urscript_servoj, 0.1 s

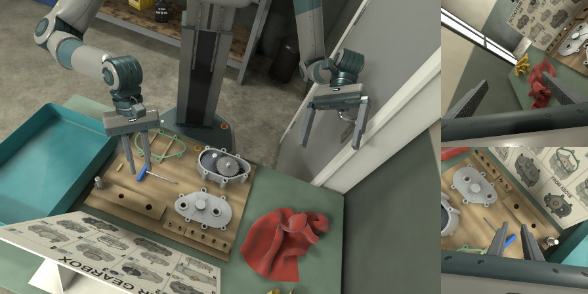R joints 37 34 -43 108 -141 86 27, 655 -195 111, 42 15 -90, 34 -94 0, 30. L joints 8 27 4 128 38 -63 132, 643 288 268, 88 -32 -36, -48 -55 -68, 128. Torso joints 814. Base. Camera 1041 -103 757, -58 17 -79, 4 98 18
servoj([0.6526, 0.6008, -0.7580, 1.8847, -2.4557, 1.4946, 0.4760]) # right
rq_move(195) # right
servoj([0.1362, 0.4691, 0.0656, 2.2340, 0.6629, -1.1061, 2.2976]) # left
rq_move(0) # left
set_torso([0.814])
set_base([0.000, 0.000, 0.0000])

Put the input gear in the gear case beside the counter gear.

servoj([0.6364, 0.6829, -0.6998, 1.8371, -2.4139, 1.4472, 0.4561]) # right
servoj([0.1365, 0.4687, 0.0653, 2.2343, 0.6618, -1.1067, 2.2981]) # left
